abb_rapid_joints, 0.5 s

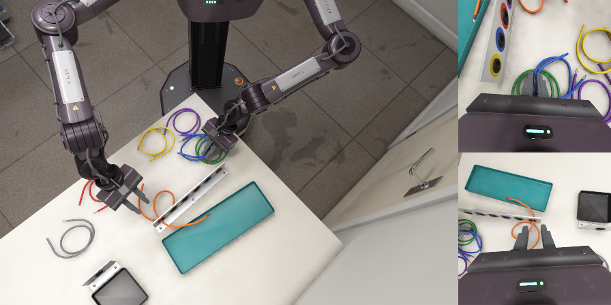R joints 99 50 -108 65 -50 25 -111, 686 -318 156, 40 40 -82, 71 -70 0, 26. L joints 76 20 -98 92 -41 -21 -84, 516 -102 26, 34 -47 -82, -81 -58 0, 7. Torso joints 697. Camera 894 -195 1136, -31 14 -94, 17 98 9
T_ROB_R: MoveAbsJ [99.3,50.2,-107.8,64.7,-50.1,25.2,-111.1], vmax, fine, tool0;
T_ROB_R: g_MoveTo 25.6;
T_ROB_L: MoveAbsJ [75.7,19.6,-98.2,91.8,-40.8,-21.4,-84.4], vmax, fine, tool0;
T_ROB_L: g_MoveTo 6.6;
Set_torso [696.8];

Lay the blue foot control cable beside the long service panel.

T_ROB_L: MoveAbsJ [76.1,19.1,-97.5,92.0,-42.1,-22.0,-82.7], vmax, fine, tool0;
T_ROB_L: g_MoveTo 3.6;
